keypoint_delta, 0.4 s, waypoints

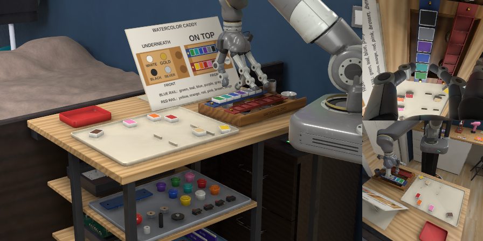R 162 537 1953, 0 100 0, 68 0 -73, 33, tips 0 -29 176, 30 125 157, 0 28 178, -30 125 157. Camera 639, 0 33 95, 100 1 0

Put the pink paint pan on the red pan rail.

R391501451486500481521498519t500499500i500499500m500500500r500500501
